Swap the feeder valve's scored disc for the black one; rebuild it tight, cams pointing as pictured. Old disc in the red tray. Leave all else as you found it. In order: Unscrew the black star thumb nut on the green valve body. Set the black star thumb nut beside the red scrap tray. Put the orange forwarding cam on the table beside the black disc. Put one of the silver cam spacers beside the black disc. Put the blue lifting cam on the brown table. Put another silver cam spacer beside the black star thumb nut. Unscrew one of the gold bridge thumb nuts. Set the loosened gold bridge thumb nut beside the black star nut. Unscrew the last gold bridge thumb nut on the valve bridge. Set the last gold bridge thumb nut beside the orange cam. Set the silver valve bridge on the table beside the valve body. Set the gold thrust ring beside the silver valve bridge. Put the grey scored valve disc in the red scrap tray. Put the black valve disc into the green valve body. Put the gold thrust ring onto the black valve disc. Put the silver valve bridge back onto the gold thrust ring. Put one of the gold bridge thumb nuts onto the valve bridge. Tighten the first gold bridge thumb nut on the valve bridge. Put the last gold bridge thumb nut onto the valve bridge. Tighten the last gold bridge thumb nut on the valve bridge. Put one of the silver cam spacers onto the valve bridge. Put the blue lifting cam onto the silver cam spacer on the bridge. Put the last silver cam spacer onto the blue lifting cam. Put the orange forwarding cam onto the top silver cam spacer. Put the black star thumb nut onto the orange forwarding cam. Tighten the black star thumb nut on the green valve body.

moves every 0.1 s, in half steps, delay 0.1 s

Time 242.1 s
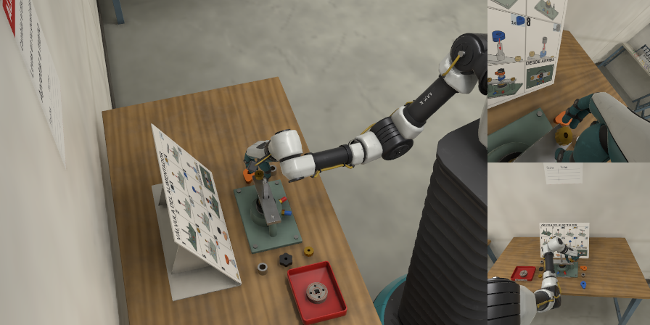C548 R496859568500600500429500571033t514522625i524570626m506571626r490540563l479538557e590828570

Rt501504499i499499499m500498499l500501502
Rt501512497i499497499m499497498r500501499l500500499
R502496498500516500500t503523492i498491497m499493496r500500497l500500497
R502496500500544500500t503530488i498486496m499487495l501500497
R500496500500572500500r500500497
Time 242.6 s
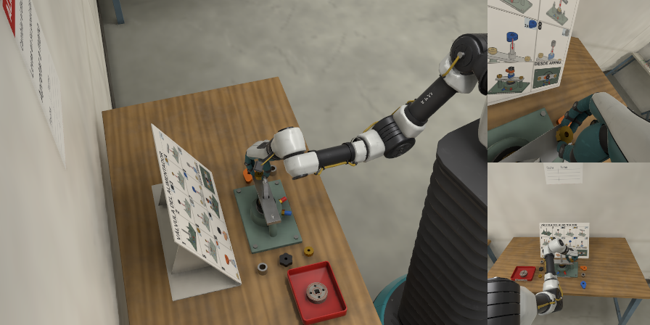C548 R497859568500600500435500576018t513531624i523564625m506563624r490540564l479539557e589827569

R500496500500590500500t505529488i498486495m500489495r500500497l501501497
R500496502502596500500t508528489m500488495
R502496502502588500500t513528489i498488496m500487495r500500497
R506494501500564500500t517529489i498490497m499486494r500501497l500500498
R508494501500534500500
